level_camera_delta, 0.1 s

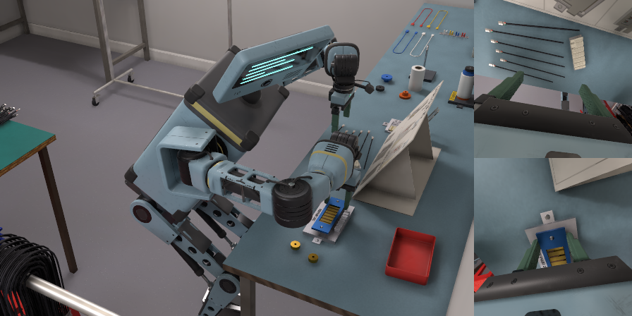R 285 1056 1316, -1 100 0, 87 1 -49, 51. L 338 956 1632, 1 100 -1, -47 0 -88, 110. Base. Camera 1091, -1 56 83, 100 2 0

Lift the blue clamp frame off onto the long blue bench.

R499486502500500500490 L500500500 B500500500
